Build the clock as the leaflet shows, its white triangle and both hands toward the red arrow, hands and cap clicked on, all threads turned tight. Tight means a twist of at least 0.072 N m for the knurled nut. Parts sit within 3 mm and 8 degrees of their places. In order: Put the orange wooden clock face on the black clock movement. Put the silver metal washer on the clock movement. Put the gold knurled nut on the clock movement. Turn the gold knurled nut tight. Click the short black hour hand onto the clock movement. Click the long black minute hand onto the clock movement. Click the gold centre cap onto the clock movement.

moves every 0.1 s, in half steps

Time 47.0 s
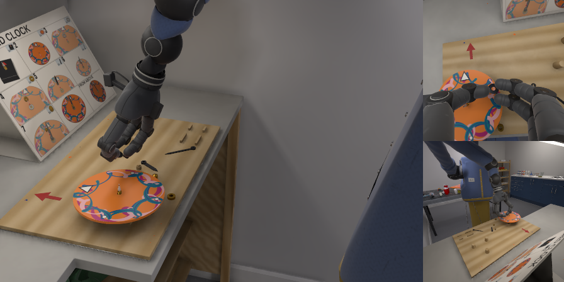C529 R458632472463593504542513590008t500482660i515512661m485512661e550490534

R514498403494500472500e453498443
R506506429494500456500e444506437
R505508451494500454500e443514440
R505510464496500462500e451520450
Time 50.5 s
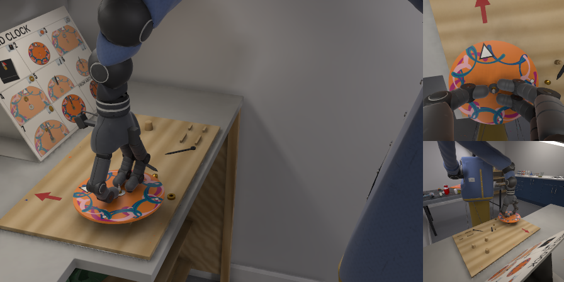C529 R460642454500600500545500589016t500479659i515518660m485518660e531497515

hold
Rt500498500m500503500
hold
R500494497
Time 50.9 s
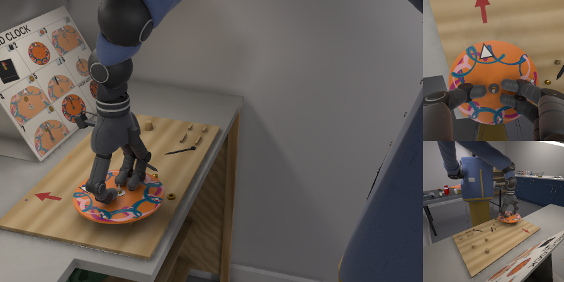C529 R460642454500600500545500589024t500476659i515523660m485523660e531497515

R500484497
R503470500501498502500
R512454503501494514500
R525448509501490527500
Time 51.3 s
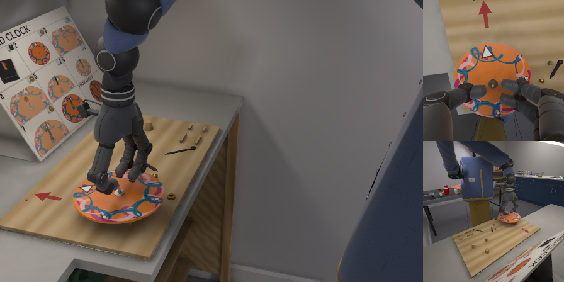C529 R461635455493600500543503590024t500476659i515523660m485523660e535493517

R539456515505484542500
R550472519507476548500
R572494527511464534500e566470552
R585512535515456509500e551480539
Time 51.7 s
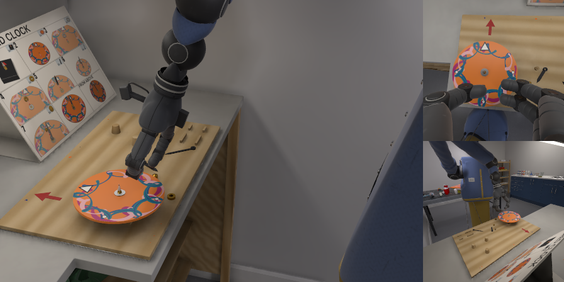C529 R473631460467594502521505598024t500476659i515523660m485523660e549484527

R573526532512458483500e524494522
R550532525506468462500
R534534517503478455500
R526534510500482457500
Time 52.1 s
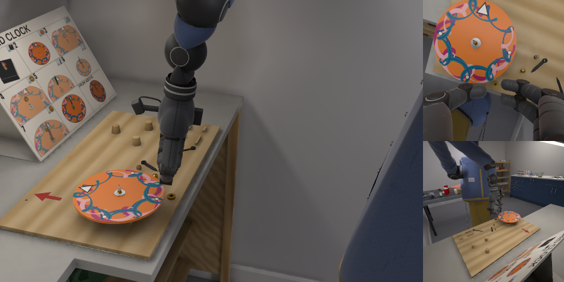C529 R484638465490599501500499600024t500476659i515523660m485523660e551484529

R521536507501488472500
R515538506501492484500
R510530503501496494500
R504520499
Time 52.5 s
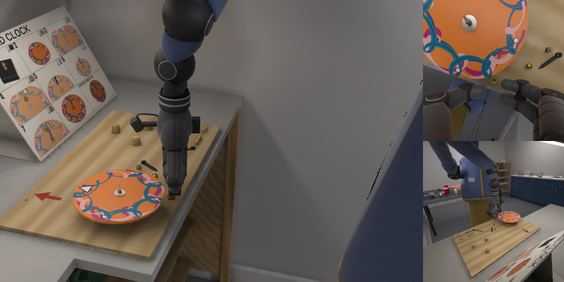C529 R487645467500600500494500600024t500476659i515523660m485523660e546489528

R500508497500498500500
hold
hold
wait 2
R499510498500502500500t500502499i500499499m500499499
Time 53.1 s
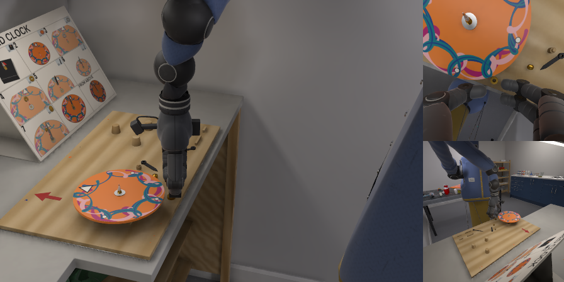C529 R487646467500600500493500600024t500476659i515523660m485523660e545490529

R499522498t500505498i500497498m500497498
R499528498t500502500i500499500m500499500
R499526498t500504499i500497499m500497499e485518497
R500520497t500506497i500495498m500495498
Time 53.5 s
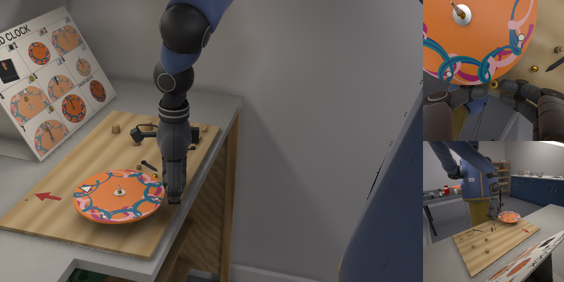C529 R487651467500600500494500600019t500479658i515521659m485521659e543494529

R502512496t500508496i500493497m500493497
Rt500498502i500500502m500500502
Rm500502502
R499498498
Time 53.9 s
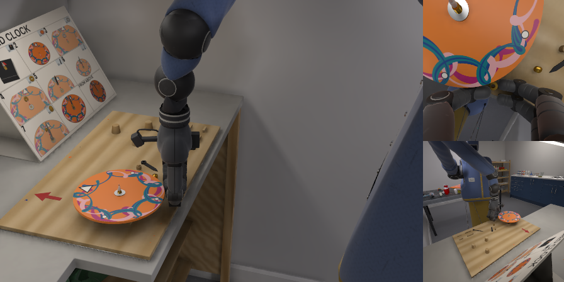C529 R487653467500600500494500600012t500483656i515518660m485518659e542495529

Rt500495503
hold
Rt500495503
Rt500503502i500495499m500496500
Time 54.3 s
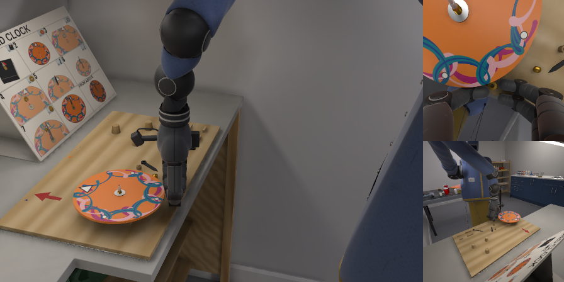C529 R487653467500600500494500600015t500481657i515519660m485519660e542495529

Ri500495500
R502500496i500495500m500496501
R502502499t500502501i500495500m500495500
R502502499502498499500t500502501i500500499m500495500
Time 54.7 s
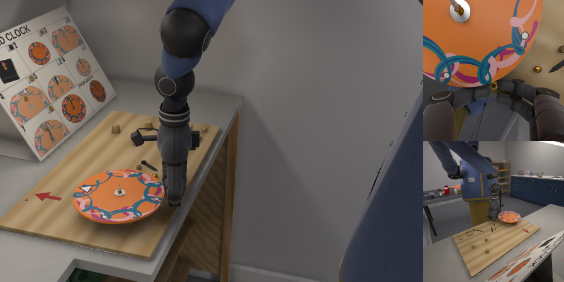C529 R487653467500600500494500600007t500485658i515515661m485514660e542495529

Rt500502501i500500499m500495500
Rt500497501m500495500
Rt500498501i500498499m500500499
Rt500499500i500496498m500500499
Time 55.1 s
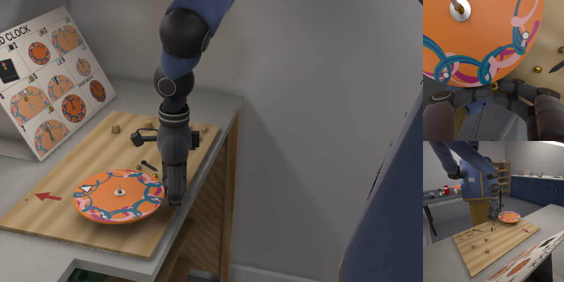C529 R487653467500600500493500600004t500485657i515516660m485509660e542494528

Rt500503499i500495498m500498498
Rt500504499i500494498
Rt500502500i500497499m500499500
Rt500498501i500502501m500501501
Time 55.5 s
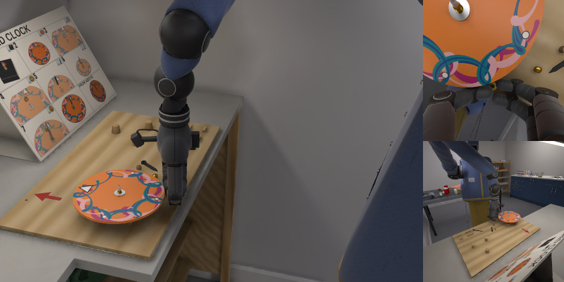C529 R487653467500600500493500600000t500488656i515513660m485508658e542495528

Rt500496501i500504501m500504501
Rt500494501i500505501m500505501
Rt500494501i500506500m500506500
Rt500490502i500507500m500511500
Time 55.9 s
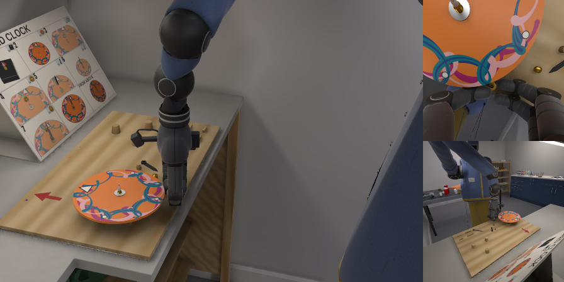C529 R487653467500600500493500600009t500484656i515518660m485512659e542495528

Rt500490502
Rt500489503i500503500m500507501
Rt500491504
Rt500493504
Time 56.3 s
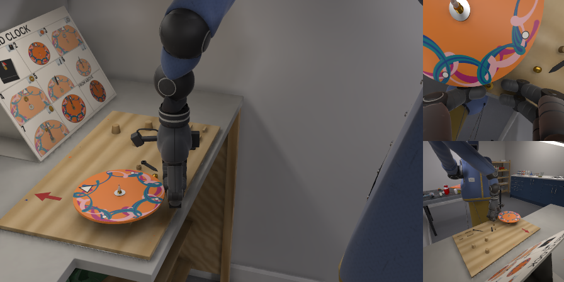C529 R487653467500600500493500600025t500475657i515523660m485521660e542494528

Rm500501500
hold
R500502497t500496504
Rt500497504
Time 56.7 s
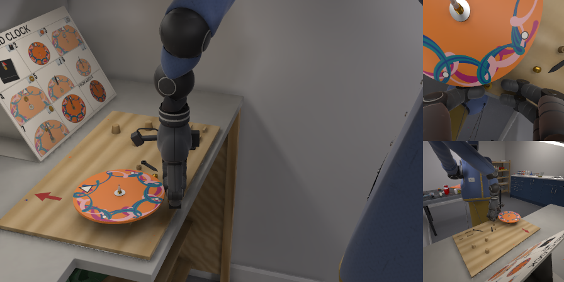C529 R487652467500600500493500600027t500473658i515523660m485522660e542494528

hold
R500502497
Rt500497504
Rt500498504
hold
R500496497t500498503
R500484497
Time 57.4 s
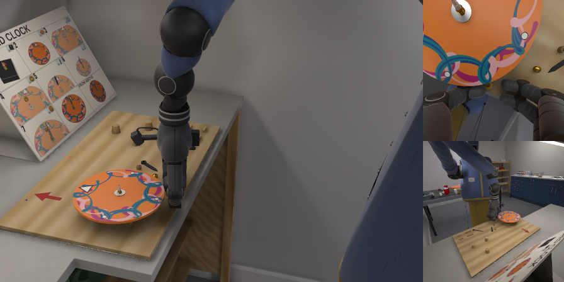C529 R487652467500600500493500600026t500474660i515523660m485522660e542494528

R500468497
R500456497501502502500t500502499
R500462497t500503497
R499488498t500503497
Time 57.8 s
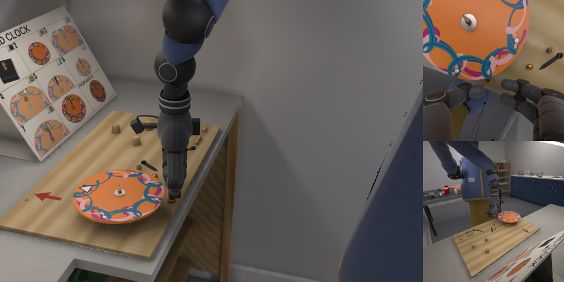C529 R487645467499600500494500600026t500474660i515523660m485522660e546489528

R499506498t500502498
hold
hold
R502498499
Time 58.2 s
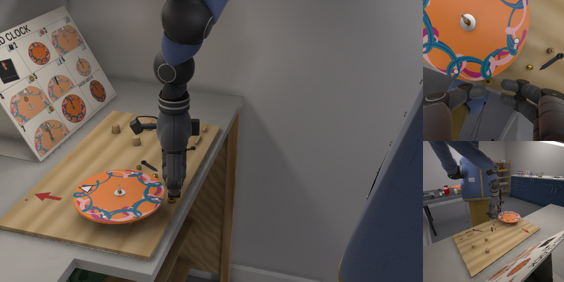C529 R487646467500600500494500600024t500476659i515523660m485522660e545490528

hold
hold
hold
R502488496
R505478496502496499500
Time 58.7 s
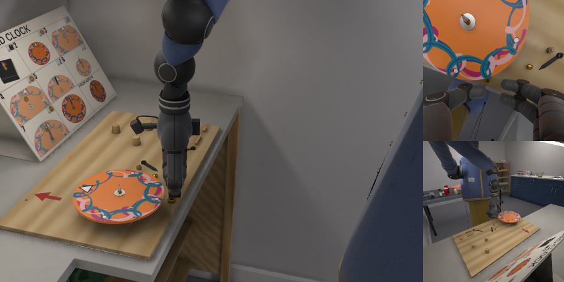C529 R487645467499600500494500600024t500476659i515523660m485522660e546490528

R512478493500486497500
R518488491499478498500
R518504491500478500500e500496497
R514514492500482500500e494502495
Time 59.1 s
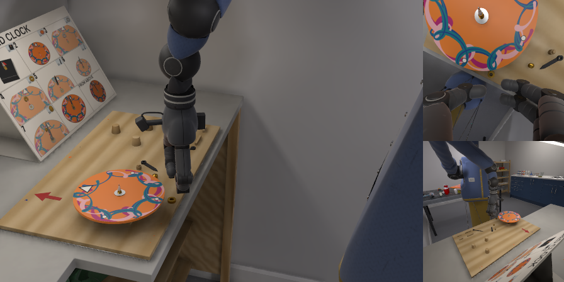C529 R490643466500600500482500598024t500476659i515523660m485522660e547487528

R508516494
R503512498
R502506499500498500500
hold
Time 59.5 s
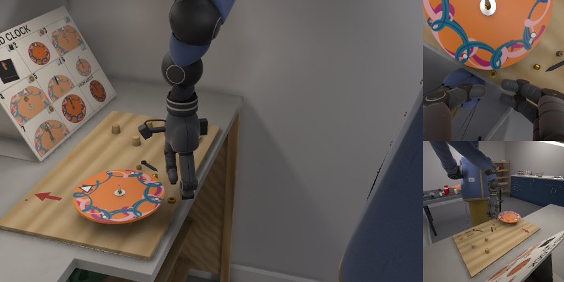C529 R491646466500600500477500597024t500476659i515523660m485522660e546488527

R500498497500500500500
hold
hold
R498514497t500504500i500496500m500497500
R495528496t500502499i500497499m500498499
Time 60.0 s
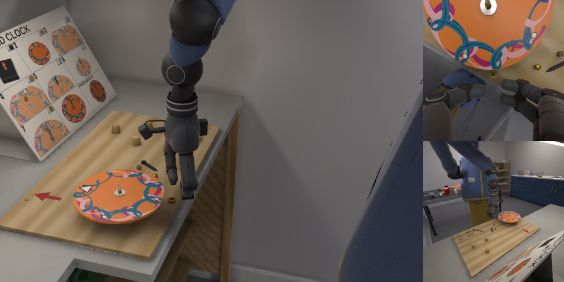C529 R491647465500600500477500597023t500476659i515522660m485522660e545489527

R485530491t500502500i500497500m500497500
R477520487t500502499i500498499m500498499
R484516489t500506497i500495497m500495498
R494512495t500500499i500499500m500499500
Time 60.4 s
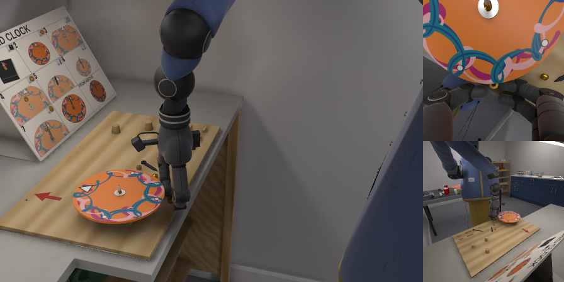C529 R488653464501600500477500597016t500480657i515518659m485518659e541494526

R499506498t500502500i500497500m500498500
Rt500498503i500502502m500502502
Rt500499502
hold
Rt500496500i500506500m500505500
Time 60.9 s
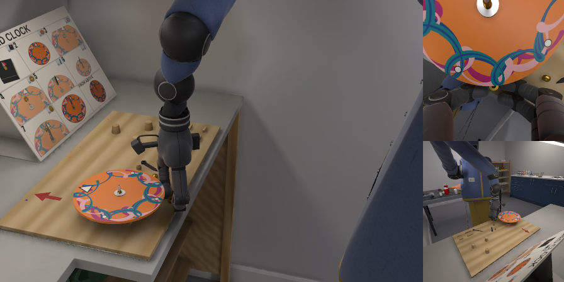C529 R488654464500600500477500597016t500480659i515518660m485518660e540494526

Rt500496500i500506500m500506500
Ri500506500
Ri500502500m500502500
hold
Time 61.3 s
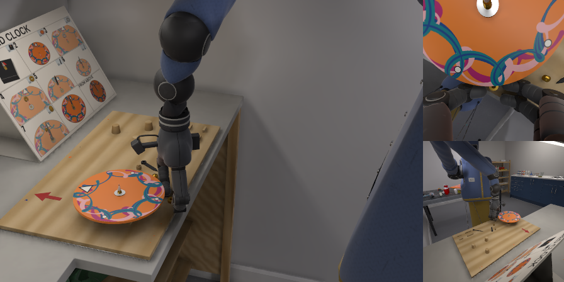C529 R488653464500600500477500597025t500476658i515523660m485523660e540494526

Ri500500501m500500501
hold
hold
R500498497i500499501
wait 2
R502498499t500504500i500496500m500496500
Rt500502499i500498499m500498499
Rt500503498i500497498m500497498
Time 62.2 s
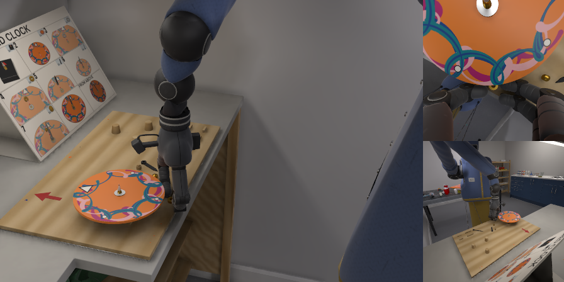C529 R488653464500600500477500597020t500478658i515520660m485521660e540494526

Rt500504498i500496498m500496498
R499496498t500501501i500497501m500497501
R499496498501498502500t500502502i500496501m500496501
Rt500502502i500496501m500496501
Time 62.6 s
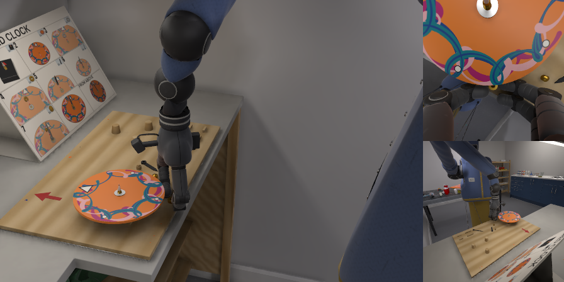C529 R488653464500600500476500597014t500481658i515517660m485517660e540494526

R500498497500498500500t500504500i500495500m500495500
Rt500504500i500495500m500495500
Rt500499500i500499500m500495500
Ri500500499m500495500
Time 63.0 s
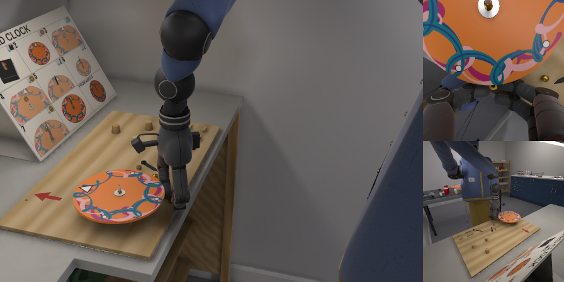C529 R488653464500600500476500597008t500482659i515514661m485511660e541494526

Ri500500499m500495500
Rt500502499i500498499m500500499
Rt500505498i500496499m500500499
Rt500501500i500497500m500498500
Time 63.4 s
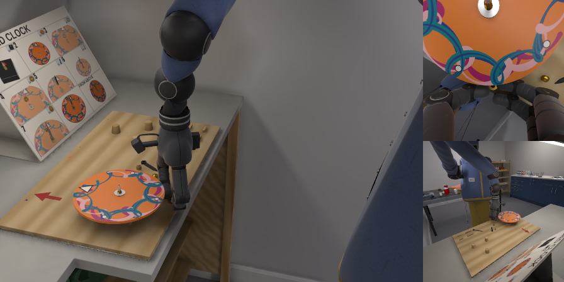C529 R488653464500600500476500597007t500482659i515514660m485509659e541494526

Rt500502499i500499499m500498500
Rt500504498i500497498m500497499
Rt500506496i500496497m500497498
Rt500506497
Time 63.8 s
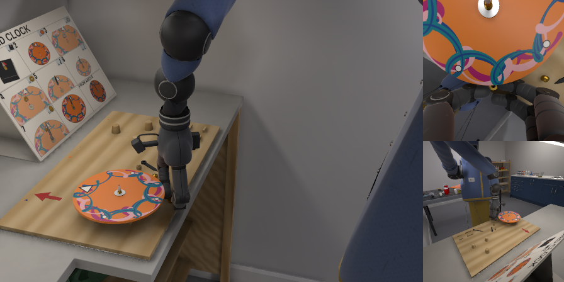C529 R488653464500600500476500597005t500483658i515515660m485506658e541494526

R503498498t500506497i500494497m500497499
R508492501
R514486502i500493497
R517482502i500492497
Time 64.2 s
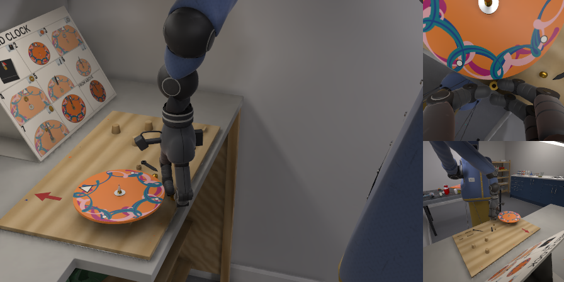C529 R490651465500600500476500597003t500484658i515516661m485504658e542493527

R515478503
R506464501500498500500e520474500
R496450495501496504500
R484438489504490525500
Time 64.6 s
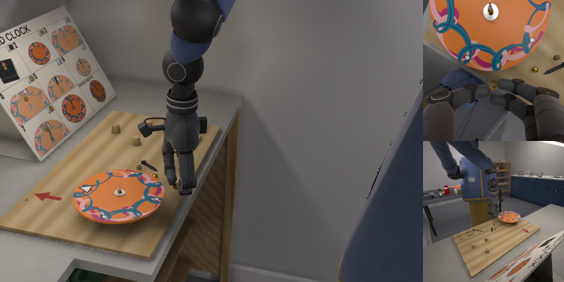C529 R490643465497600500474499596003t500484658i515515661m485503658e546487527

R471434485506480543500
R450434478508468549500
R429440471511458540500e518468484
R413458469510454510500t500505498i500491495m500499500e487482464
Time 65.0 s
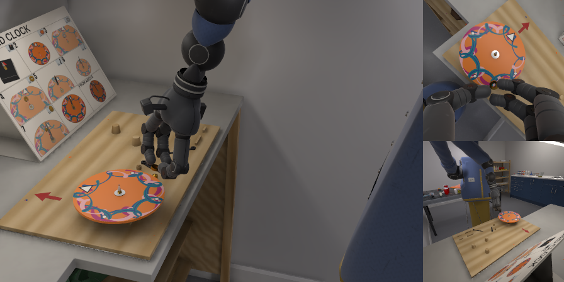C529 R478631461468595502453482587003t500484658i515515661m485503658e554478525

R411476470511454481500
R425494475507462464500
R448506482502474458500
R467516487501482466500
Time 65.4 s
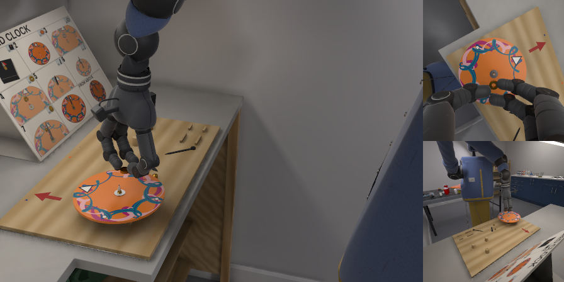C529 R464630457493600500431495572003t500484659i515515661m485503658e543479513

R474524490500486477500
R485524491500492490500
R494520495
R502510499
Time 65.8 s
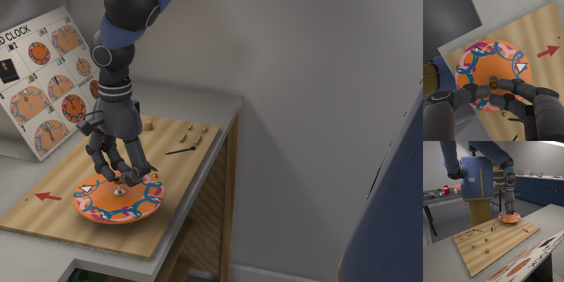C529 R461635456500600500427500568003t500484659i515515661m485503658e536484508

R502502499501500502500
hold
hold
hold
R500500500
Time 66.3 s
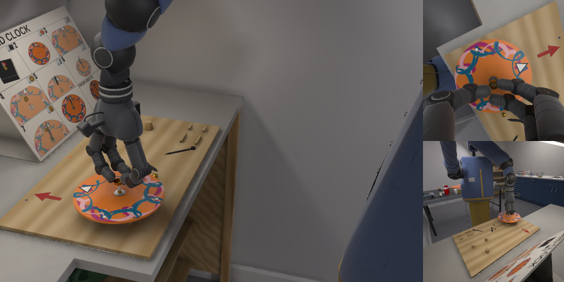C529 R461636456500600500427500568003t500484659i515515661m485503658e536484507

R502504499
R503508498
R502508496
R500508497
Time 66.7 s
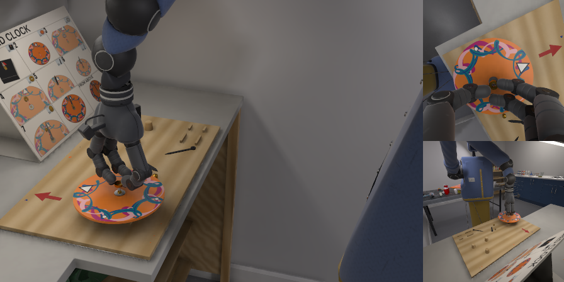C529 R462637456499600500427500568003t500484659i515515661m485503658e535485508

R500508497
R502508499
R502508499
R500508497
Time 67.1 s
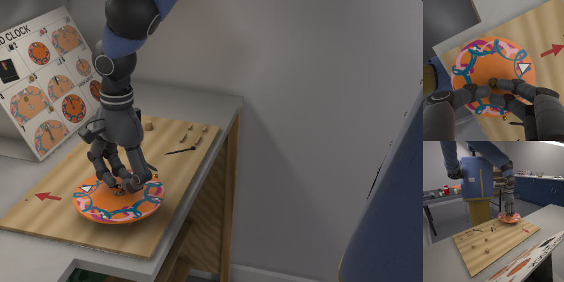C529 R462639456499600500427500568003t500484659i515515661m485503658e534486508

R500508497
R500506497
R500498497
hold
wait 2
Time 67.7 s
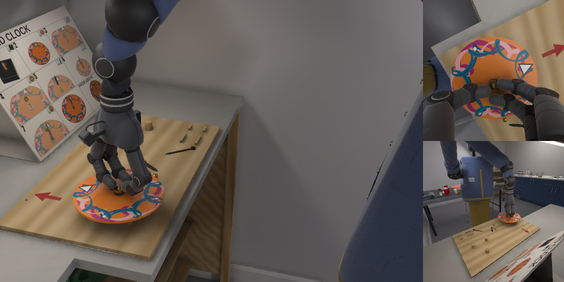C529 R462640456499600500427500568003t500484659i515515661m485503658e534487508

hold
hold
R502498496502524499500
R504498495502550499500
R505498494500576500500
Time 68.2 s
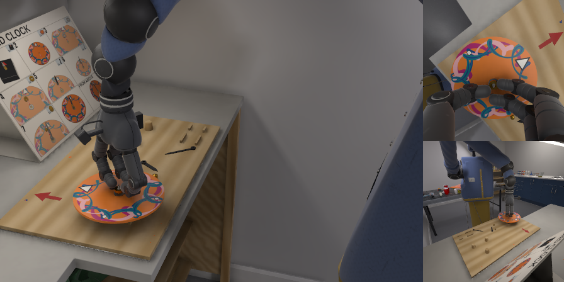C529 R462640455500600500445500583003t500484659i515515661m485503658e533489509

R504498492500594500500
R503498490500602500500
R500498490500604500500e491542530
R500498490500606500500e491542527
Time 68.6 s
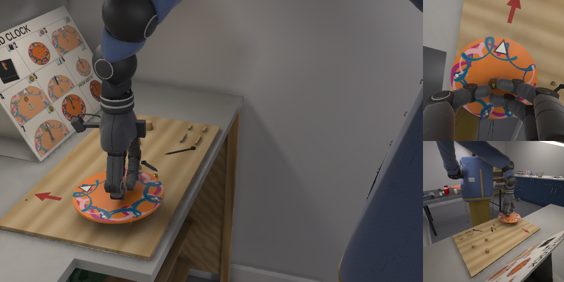C529 R462640454500600500516500599003t500484659i515515661m485503658e532497517

R500498490500606500500t500505498e490544526
R498498491500606500500m500501500e490546526
R497500492499604498500e489544521
R495500494499606498500
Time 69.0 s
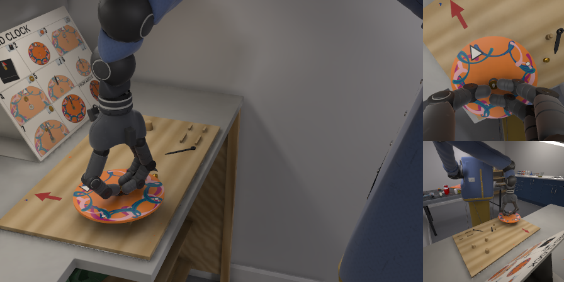C529 R462640453500600499580500560003t500484660i515515661m485503658e531505522

R494498495502606499500
R494500495502606499500
R492500496502606499500
R493498498500604500500e493538513
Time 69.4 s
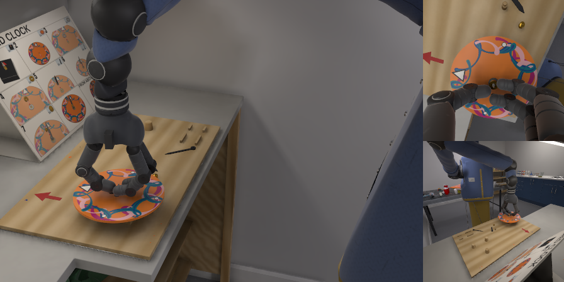C529 R460640452500600500599500488003t500484660i515515661m485503658e529514526

R493498498500604500500
R494498499500604500500
R496500501500604500500
R495500504502604499500e494536512
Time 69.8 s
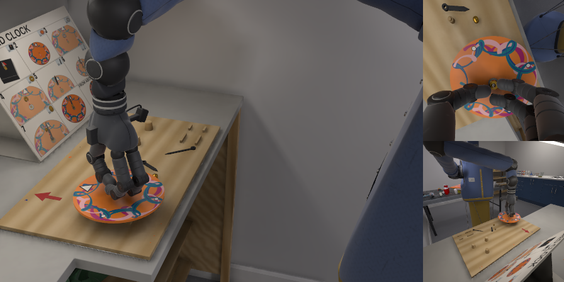C529 R459640453499600500564500423003t500484660i515515661m485503658e528522530

R495498504500602497500
R498498504499602498500
R499500506500600500500e501532514
R501498504502600499500
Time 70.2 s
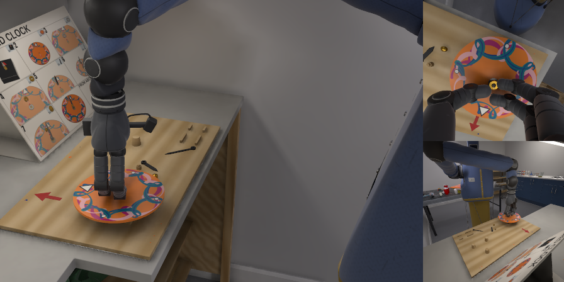C529 R458640455500600500495500400003t500484660i515515661m485503658e528529533

R502498503502596499500
R502500503500592500500e501516507
R502498503500590500500e504488502
R504498502500596500500
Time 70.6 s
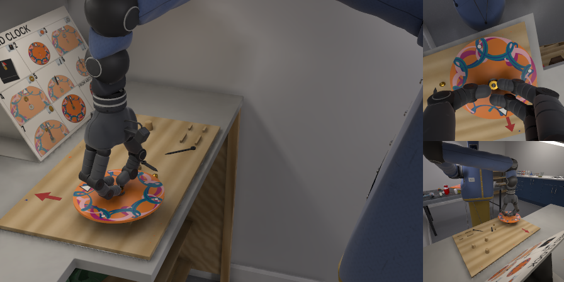C529 R459640456500600500433500425003t500484660i515515661m485503658e528531534

R506498501500598500500e502518509
R507500502500596500500e504494502
R506498501500592500500e504484499
R506498501500580500500t500502499i500494497e503492500
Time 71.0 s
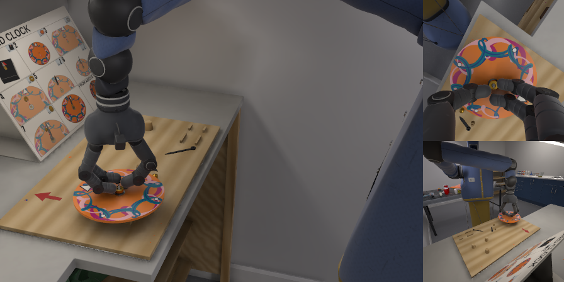C529 R460640456500600500401500484003t500484660i515515661m485503658e529530535

R503500498500558500500t500501500i500499500e503490500
R503498498500534500500t500499500i500501500m500501500e502476493
R503498498500514500500t500497500i500503500m500503500
Rt500496500i500505500m500505500
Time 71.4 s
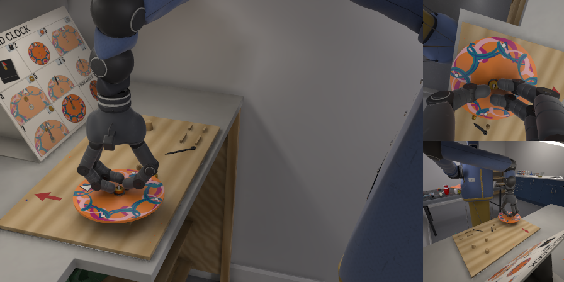C529 R461641456500600500400500506006t500482660i515516661m485505658e530526534

Rm500510501
R499498498t500499499i500501499m500510501
Ri500499499m500508502
R500498497500498500500t500501499m500505502
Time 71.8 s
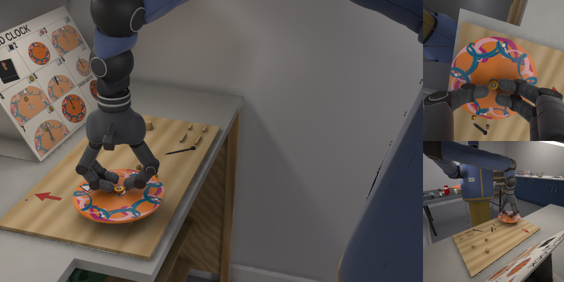C529 R460641456500600500400500506014t500480659i515519660m485515659e530527534

R498498497502468499500
R495498496502428499500e496474482
R494498495500404500500
R495498494500400500500
